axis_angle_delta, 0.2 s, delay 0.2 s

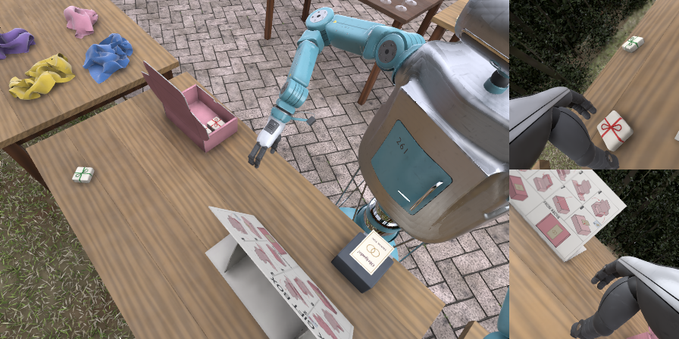R 413 -265 887, 13 6 -99, 89 43 14, 72, tips 15 3 124, 21 90 126, 4 91 125. L 614 416 833, -1 -3 -100, -100 -1 1, 76, tips 15 -1 124, 21 -92 125, 4 -92 125. Base. Camera 691 234 1669, -24 -50 -83, -92 38 4

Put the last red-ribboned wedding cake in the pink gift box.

right position: 0.0 0.0 0.0; thumb: 0.0 0.0 0.0; index: 0.0 0.0 0.0; middle: 0.0 0.0 0.0
left position: 0.6 -1.4 -3.3; rotation: 0.42 -0.07 0.90 4.8; gripper: 7.7; thumb: 0.0 0.0 0.0; index: 0.0 0.0 0.0; middle: 0.0 0.0 0.0
